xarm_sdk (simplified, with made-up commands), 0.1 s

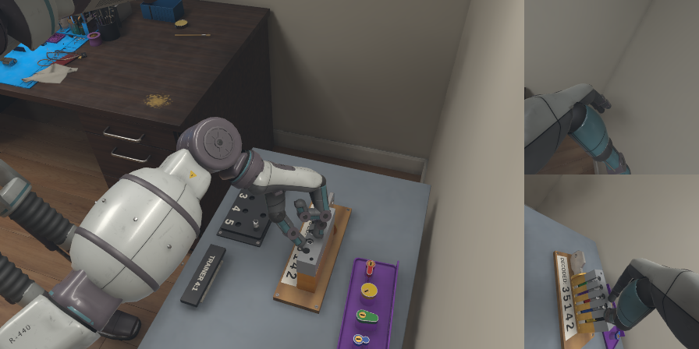R 780 -28 967, 34 -28 -90, 79 61 11, 7, tips 21 38 153, 24 74 155, 9 56 80. L 613 532 1297, 78 -26 -57, -23 -96 14, 119, tips 21 13 152, 30 -130 154, 6 -130 154. Camera 884 -542 1642, -24 67 -71, 96 28 -6
right.set_servo_cartesian([779.6, -27.8, 967.0, 173.2, 25.5, 124.8])
right.set_gripper_position(50)
right.move_thumb(20.9, 37.9, 152.7)
right.move_index(23.8, 74.5, 154.7)
right.move_middle(8.9, 56.1, 79.9)
left.set_servo_cartesian([613.5, 531.6, 1296.7, 166.3, -54.1, -2.0])
left.set_gripper_position(850)
left.move_thumb(21.4, 13.5, 151.9)
left.move_index(29.9, -129.6, 153.6)
left.move_middle(5.8, -130.1, 154.5)

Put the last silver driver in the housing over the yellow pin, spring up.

right.set_servo_cartesian([779.8, -27.9, 966.8, 173.2, 25.5, 124.8])
right.set_gripper_position(70)
right.move_thumb(20.9, 35.4, 152.7)
right.move_index(23.4, 79.0, 154.1)
right.move_middle(8.9, 52.1, 86.9)
left.set_servo_cartesian([613.6, 531.5, 1296.7, 166.3, -54.1, -2.0])
